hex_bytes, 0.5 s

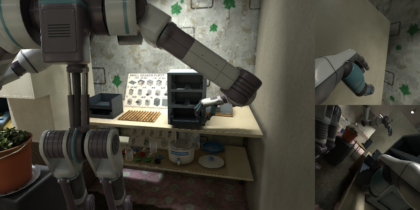R 262 437 1249, -31 92 22, -92 -35 15, 23, tips 21 37 153, 30 80 154, 6 80 154. L -560 37 1516, 15 60 78, 70 49 -51, 56, tips 22 -20 153, 30 -96 155, 6 -96 154. Base. Camera 1253, -1 27 96, 100 3 0

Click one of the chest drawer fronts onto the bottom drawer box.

7E2848744800800800CB9800800800800800800800800800800800800800800800879800800800800800800800800800800800800
